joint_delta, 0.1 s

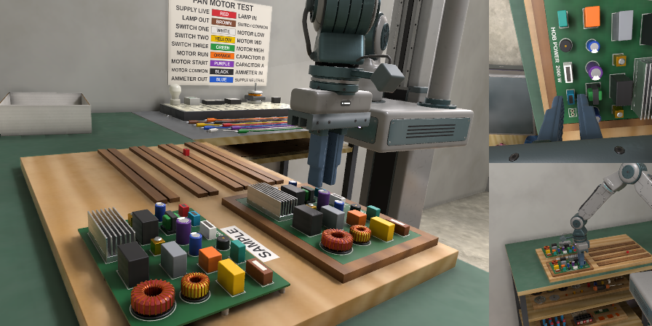R joints -31 46 20 96 -22 41 -36, 448 380 62, 0 -1 -100, 99 13 0, 15. Torso joints 538. Camera 784 785 216, -45 -86 -26, -89 45 6

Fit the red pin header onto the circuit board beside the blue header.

R514474510506509521487500
